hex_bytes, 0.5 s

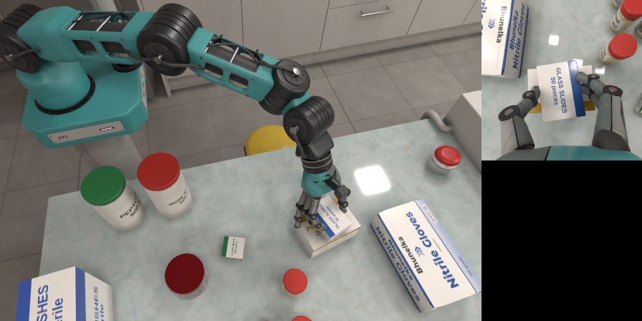R 160 660 281, 24 84 -49, -90 1 -43, 55, tips 0 -37 121, 19 27 123, 0 32 123, -19 66 122. Camera 764, -4 84 54, 100 5 0

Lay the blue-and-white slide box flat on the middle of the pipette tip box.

7AF7E086D7637FC8F1A01800800800800800800800800800800800800
